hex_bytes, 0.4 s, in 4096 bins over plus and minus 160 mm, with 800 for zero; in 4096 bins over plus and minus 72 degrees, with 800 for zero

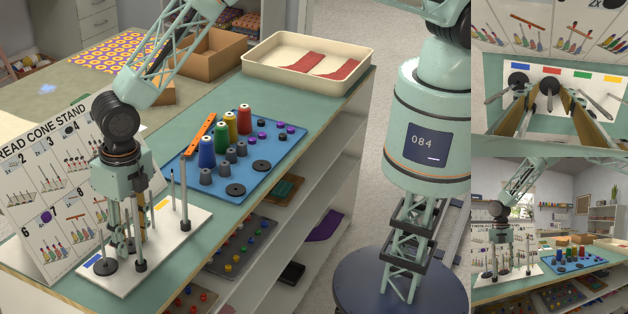R -245 895 1019, 0 100 0, 54 0 84, 57. Base. Camera 931, 0 54 84, 100 -1 0

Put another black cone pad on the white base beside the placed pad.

8008008008008008009E2800800800
